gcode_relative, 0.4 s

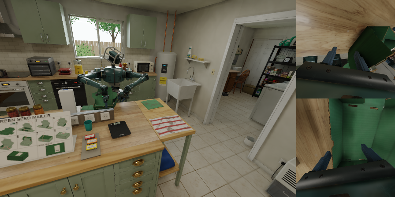R 476 -135 71, -9 -2 -100, -97 -21 9, 95. L 414 40 75, -21 -49 -85, 20 -87 45, 56. Base. Camera 1848 -84 770, -86 30 -42, 30 95 6

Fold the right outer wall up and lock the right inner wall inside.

T2 G91 G1 X0.5 Y-0.9 Z-0.4 A1.1 B-0.2 C0.0 S55.6
